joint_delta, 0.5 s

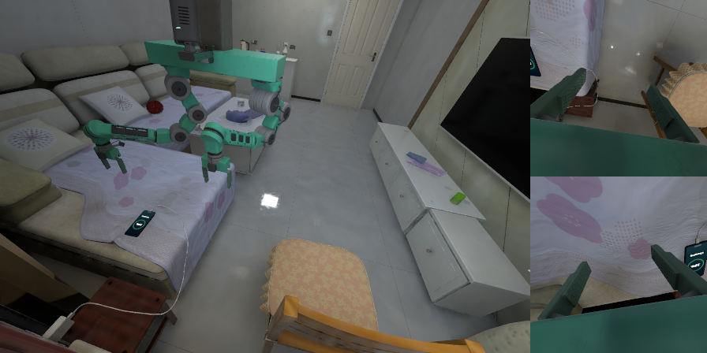R joints 48 -27 58 76 51 -136 4, 277 -541 612, 0 0 -100, 0 100 0, 104. L joints -21 -62 93 85 70 -159 90, 306 121 741, 0 0 -100, 0 100 0, 104. Torso joints 61. Base. Camera 905 466 1334, -76 -16 -63, -27 96 9

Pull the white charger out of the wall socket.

R499500500500500500501500 L501501500499500500499500 B528511401
